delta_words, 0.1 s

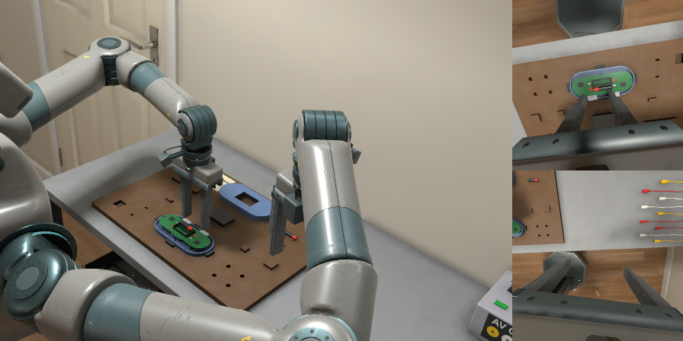R 120 667 746, 0 100 0, 59 0 -81, 128. L -89 877 1149, 0 100 0, -73 0 69, 54. Base. Camera 945, 3 54 84, 100 -6 0

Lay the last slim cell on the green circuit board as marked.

R right 0 L right 67 away 5 tipaway 0 B500500500
